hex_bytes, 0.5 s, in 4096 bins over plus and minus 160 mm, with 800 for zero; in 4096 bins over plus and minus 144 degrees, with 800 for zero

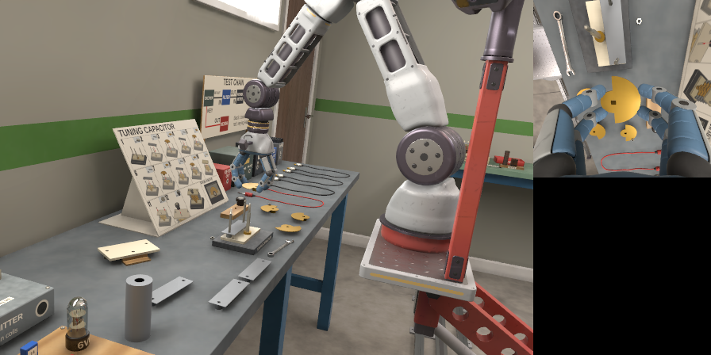R -11 308 1254, -1 100 1, -92 -1 40, 44, tips 19 -30 146, 18 30 146, -18 30 146, -18 -31 146. Base. Camera 442, 2 22 97, 100 -9 0

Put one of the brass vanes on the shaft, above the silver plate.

C076DC8247FE7FD7CFAD6800800800800800800800800800800800800800800800
